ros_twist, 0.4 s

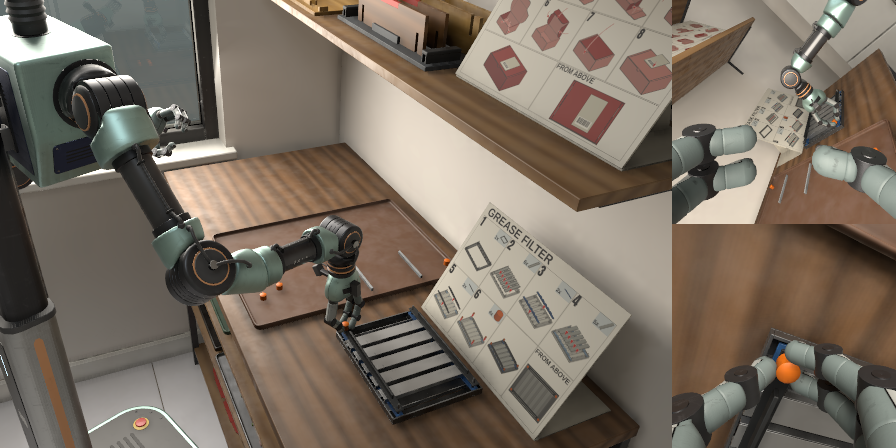R 405 -492 45, 5 -4 -100, 99 9 5, 6, tips 0 -13 145, 12 9 146, -12 12 147. L 354 47 324, 5 -100 -1, -63 -2 -78, 33, tips 0 26 129, 12 -24 130, -12 -24 130. Base. Camera -358 -1225 974, 60 60 -53, 72 -69 2

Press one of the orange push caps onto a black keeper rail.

right_twist: {linear: {x: -0.002, y: 0.000, z: 0.019}, angular: {x: 0.00, y: 0.00, z: 0.00}}
right_gripper: {position: 0.020}
right_thumb: {thumb_x: 0.000, thumb_y: -0.014, thumb_z: 0.000}
right_index: {index_x: 0.000, index_y: 0.023, index_z: 0.000}
right_middle: {middle_x: 0.000, middle_y: 0.015, middle_z: 0.000}
left_twist: {linear: {x: 0.000, y: -0.001, z: 0.000}, angular: {x: 0.00, y: 0.00, z: 0.00}}
left_gripper: {position: 0.033}
left_thumb: {thumb_x: 0.000, thumb_y: 0.000, thumb_z: 0.000}
left_index: {index_x: 0.000, index_y: 0.000, index_z: 0.000}
left_middle: {middle_x: 0.000, middle_y: 0.000, middle_z: 0.000}
cmd_vel: {linear: {x: 0.000, y: 0.000}, angular: {z: 0.000}}
